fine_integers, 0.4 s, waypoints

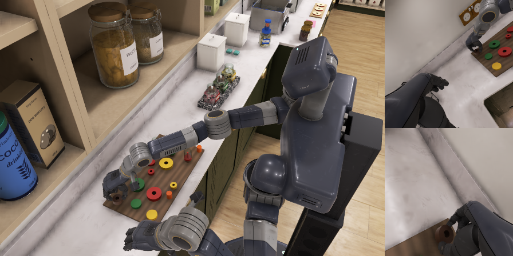R 595 276 51, 0 0 -100, 82 58 0, 18, tips 15 23 124, 15 69 125, 6 44 67, -9 40 60, -21 39 54. L 299 459 259, 0 0 -100, -100 0 0, 96, tips 15 12 123, 21 -106 124, 4 -106 125, -13 -107 122, -28 -104 102. Base. Camera 37 760 1047, 32 -66 -68, -90 -44 0
59504,27623,5120,14464,27850,47,1783,1508,2340,12437,1512,6850,12521,640,4396,6670,-942,4031,5951,-2095,3933,5356,29860,45883,25860,22192,-22191,-13,9600,1508,1200,12309,2108,-10566,12423,400,-10620,12530,-1252,-10690,12154,-2812,-10437,10222,0,0,0

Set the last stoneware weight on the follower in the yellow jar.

57209,23331,7225,15587,27259,56,293,1604,3517,12127,1706,5742,12248,641,4398,6321,-1042,4132,5710,-2100,4053,5124,29918,45763,25889,22191,-22190,-28,9600,1508,1199,12309,2108,-10566,12423,400,-10620,12530,-1252,-10691,12154,-2812,-10437,10222,-14,-11,0
